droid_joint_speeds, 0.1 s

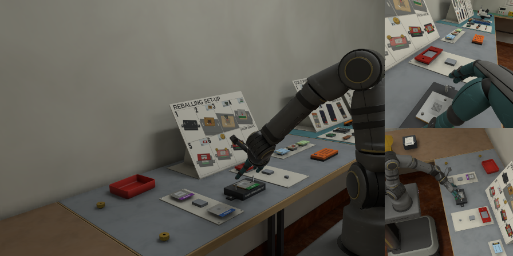R joints 42 4 54 134 100 -47 -6, 466 -51 73, 62 0 -78, 2 -100 1, 81, tips 12 -11 103, 18 89 104, 3 89 105. Torso joints 392. Base. Camera -229 838 487, 71 -67 -23, -69 -72 -5

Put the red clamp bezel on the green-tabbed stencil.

[0.07, 0.34, -0.19, -0.53, -0.79, 0.67, -0.12, 0.00, 0.000, 0.000, 0.000, 0.000, 0.000, 0.000, 0.000, 0.000, 0.000, 0.000, 0.000, 0.000, 0.00]
